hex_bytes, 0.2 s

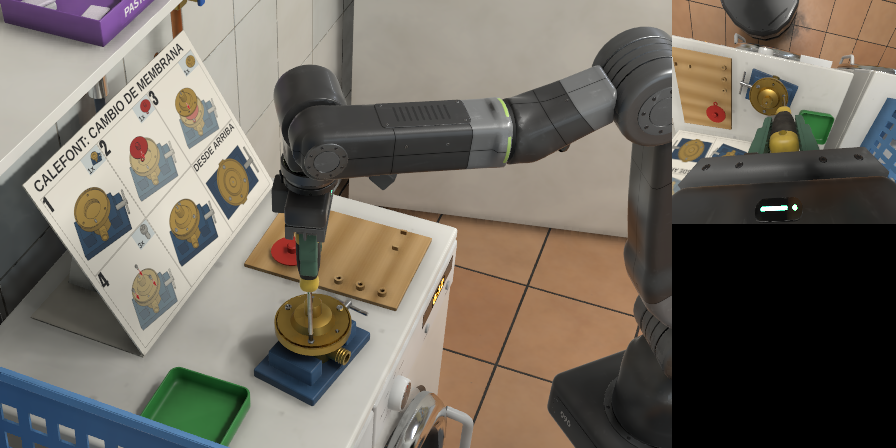R -18 914 983, 0 100 0, -11 0 -99, 32. Camera 1152, 1 66 75, 100 -1 0

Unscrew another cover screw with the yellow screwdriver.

8057FF7FF7FF80328ACC0
